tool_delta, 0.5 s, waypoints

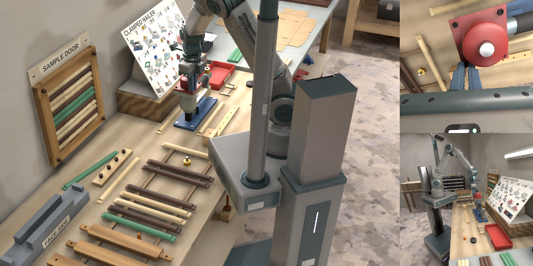R -33 984 1625, 0 100 0, 55 0 83, 6. Base. Camera 1179, 0 59 81, 100 1 0

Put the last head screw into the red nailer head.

R501497500500500592494 B500500500
